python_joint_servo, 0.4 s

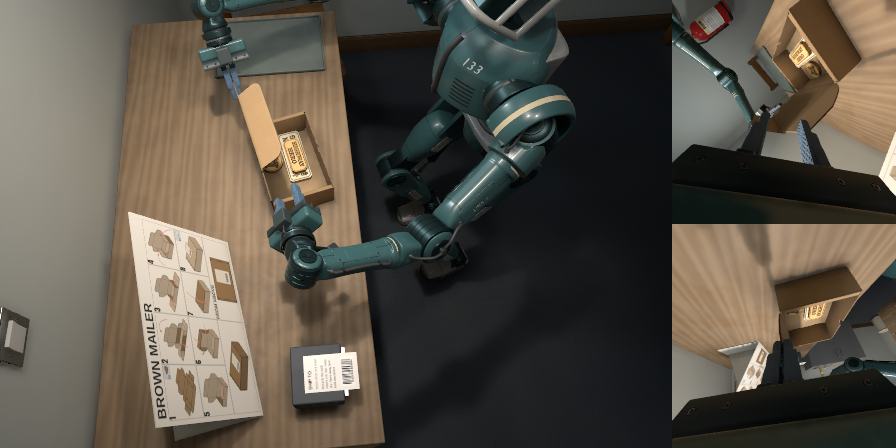R joints 80 31 -58 51 108 -92 -69, 604 -178 1022, -3 68 -74, -100 -1 3, 2. L joints 64 22 -15 54 99 -106 -30, 574 164 1073, -11 -92 -37, 81 14 -58, 40. Torso joints 372. Base. Camera 647 688 2083, -13 -39 -91, -94 33 0
right.servo_j([1.392, 0.543, -1.017, 0.894, 1.876, -1.611, -1.200])
right.gripper.move(0.002)
left.servo_j([1.117, 0.387, -0.270, 0.946, 1.734, -1.849, -0.527])
left.gripper.move(0.040)
torso.move(0.372)
base.move(0.000, 0.000, 0.000)

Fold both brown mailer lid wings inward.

right.servo_j([1.393, 0.543, -1.018, 0.893, 1.876, -1.613, -1.199])
right.gripper.move(0.000)
left.servo_j([1.210, 0.399, -0.373, 0.950, 1.593, -1.885, -0.802])
